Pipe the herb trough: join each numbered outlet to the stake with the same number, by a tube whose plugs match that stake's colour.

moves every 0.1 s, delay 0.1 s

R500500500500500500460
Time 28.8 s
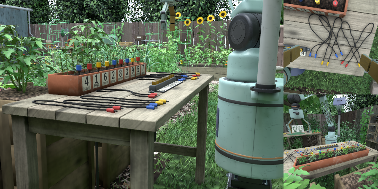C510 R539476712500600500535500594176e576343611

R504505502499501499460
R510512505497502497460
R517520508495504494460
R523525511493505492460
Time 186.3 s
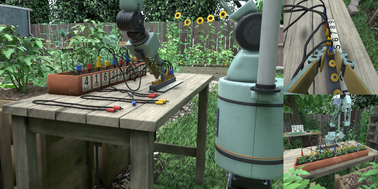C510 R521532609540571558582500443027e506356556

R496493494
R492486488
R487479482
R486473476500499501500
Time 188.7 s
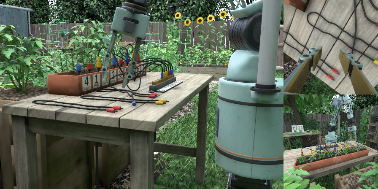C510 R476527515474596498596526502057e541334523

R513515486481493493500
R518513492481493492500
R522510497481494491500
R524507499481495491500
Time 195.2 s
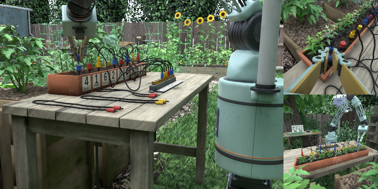C510 R433508561480560578597500525011e507356510

R500507497510500502500
R500507499
R500506501
R500505500
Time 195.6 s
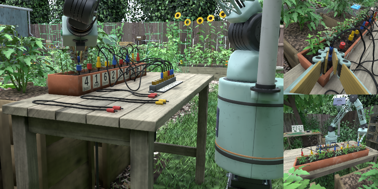C510 R433511561479551583597500525011e501361505

R500504500
hold
hold
R500507501
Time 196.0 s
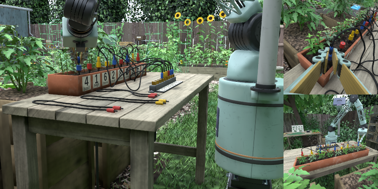C510 R433511561479551583597500525011e501362504

R500511501
R500514502497500499500
R500516502
R500516502495500498500
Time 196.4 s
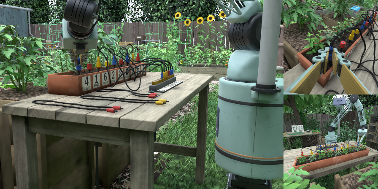C510 R433512561478550584597500525011e499363504

hold
hold
hold
R500507502496500499500
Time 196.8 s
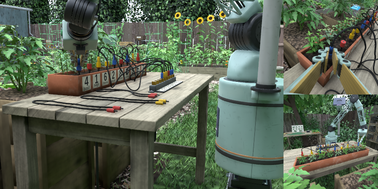C510 R433513561479550584597500525011e499364504

R500503501498500499500
R500501501
R500500500
R500500500499500500500
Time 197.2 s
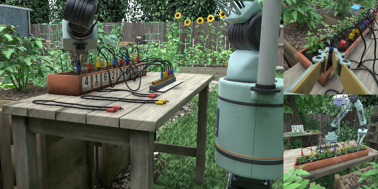C510 R433513561479551583597500525011e499363504

hold
R500500500
hold
R500500500500500500515
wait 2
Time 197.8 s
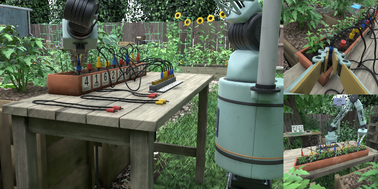C510 R433513561479552583597500525013e500363504

hold
R500499499
R502496495
R503493488
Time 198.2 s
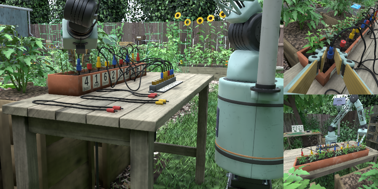C510 R433512560479552583597500525026e500362504

R505487478
R507483472
R509480475497497500500
R509481482493492501531
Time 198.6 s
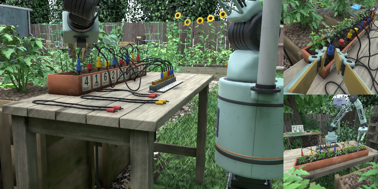C510 R436507550478552583597500526026e505359500

R512481490490488501500
R514485494488486500500
R517490498487486500500
R519494501486486500500
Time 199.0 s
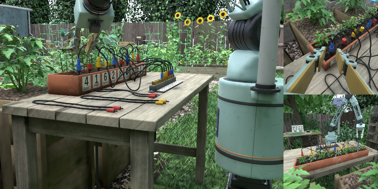C510 R442499546461564567589508545049e529342509

R520497504486486499500
R522499506486486498500
R524502506485487497500
R525504507485487496500
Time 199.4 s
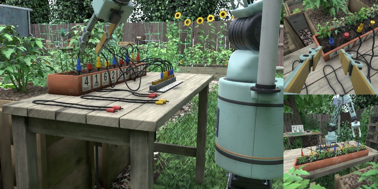C510 R450499548451574546579515559057e544333519

R525505507486488495500
R525506506487489494500
R526507505487490493500
R528509504486490492500
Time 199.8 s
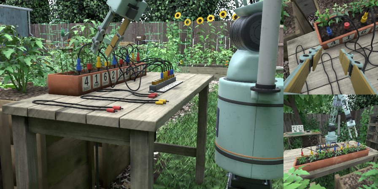C510 R461500550451584522569523568057e561327532

R530511503486491491500
R533514502487491489500
R534517502488491488500
R535519503488491487500
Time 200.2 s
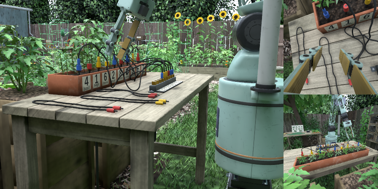C510 R477505551463593495561528574057e568326542

R534519504490491486500
R533519505491490485500
R530519504493490484500
R528518505494490483500
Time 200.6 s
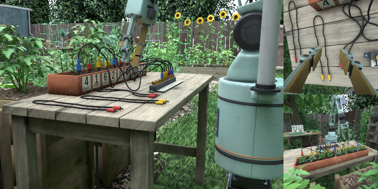C510 R492512553484596477556528578057e560328551

R524517504495491482500
R522517505496491482500
R518517504497491482500
R515517503498490482500
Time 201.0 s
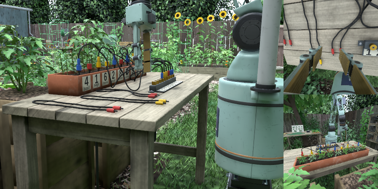C510 R503519555511595470550521584057e545335559

R511518502499490482500
R509518501499491482500
R507518500499491482500
R505517499500490483500
